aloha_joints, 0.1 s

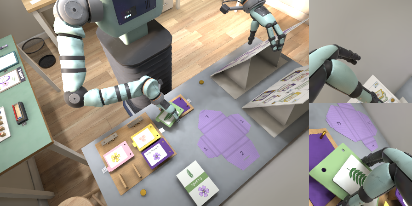R joints 36 39 -69 109 29 -76 89, 406 -83 40, 4 1 -100, 96 28 4, 81, tips 13 -11 103, 18 89 104, 3 85 105. L joints 45 57 -21 125 63 -93 75, 525 210 390, 43 -6 -90, -89 14 -43, 81, tips 13 10 103, 18 -89 104, 3 -89 105. Torso joints 311. Base. Camera 714 -304 819, -45 22 -86, 57 82 -9
[0.793, 0.991, -0.370, 2.183, 1.098, -1.617, 1.302, 1.00, 0.013, 0.010, 0.103, 0.018, -0.089, 0.104, 0.003, -0.089, 0.105, 0.636, 0.678, -1.196, 1.908, 0.514, -1.334, 1.555, 1.00, 0.013, -0.011, 0.103, 0.018, 0.089, 0.104, 0.003, 0.085, 0.105, 0.311, 0.000, 0.000, 0.000]

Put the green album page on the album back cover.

[0.793, 0.991, -0.370, 2.184, 1.098, -1.617, 1.302, 1.00, 0.013, 0.010, 0.103, 0.018, -0.089, 0.104, 0.003, -0.089, 0.105, 0.588, 0.609, -1.157, 1.926, 0.499, -1.503, 1.676, 0.87, 0.013, -0.005, 0.105, 0.018, 0.087, 0.106, 0.003, 0.084, 0.106, 0.311, 0.000, 0.000, 0.000]
